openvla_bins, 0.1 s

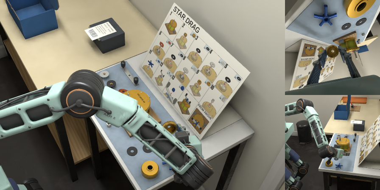R 93 117 1200, -16 -28 95, -98 14 -13, 48. Base. Camera 1857, 1 -65 -76

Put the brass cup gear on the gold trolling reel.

124 116 120 106 129 120 76 128 128 128
